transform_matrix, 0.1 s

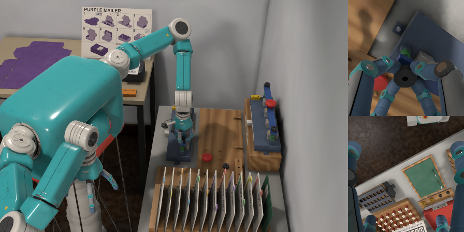R 282 -248 401, 0 0 -100, 79 62 0, 126, tips 0 -73 123, 72 0 123, 0 72 123, -72 0 123. L 282 380 115, 0 1 -100, -98 -18 0, 20, tips 0 16 122, 18 0 122, 0 -18 122, -16 0 122. Base. Camera 896 -935 1388, -35 70 -62, 89 45 1
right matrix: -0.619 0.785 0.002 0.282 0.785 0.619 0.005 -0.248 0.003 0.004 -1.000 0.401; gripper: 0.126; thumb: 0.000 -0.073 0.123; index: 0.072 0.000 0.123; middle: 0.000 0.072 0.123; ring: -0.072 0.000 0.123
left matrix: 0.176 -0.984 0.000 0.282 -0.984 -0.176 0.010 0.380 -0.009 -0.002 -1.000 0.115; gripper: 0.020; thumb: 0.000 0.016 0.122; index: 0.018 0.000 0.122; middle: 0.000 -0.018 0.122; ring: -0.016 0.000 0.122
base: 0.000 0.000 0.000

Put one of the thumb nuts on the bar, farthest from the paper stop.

left matrix: -0.270 -0.963 0.004 0.282 -0.963 0.271 0.009 0.380 -0.009 -0.001 -1.000 0.114; gripper: 0.006; thumb: 0.000 0.001 0.114; index: -0.004 0.001 0.109; middle: 0.000 0.003 0.111; ring: 0.005 0.001 0.110
